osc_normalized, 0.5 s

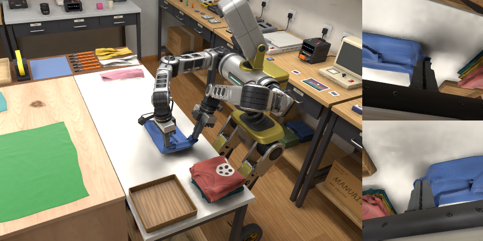R 472 73 939, -11 8 -99, 0 -100 -8, 2. L 339 73 939, 36 3 -93, 0 100 3, 3. Base. Camera 905 961 1767, -39 -71 -58, -89 45 5

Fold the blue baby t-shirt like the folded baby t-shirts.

[0.005, -0.331, 0.230, 0.163, 0.021, -0.016, 1.00, -0.010, -0.327, 0.233, 0.100, 0.003, 0.003, 1.00, 0.000, 0.000, 0.000]
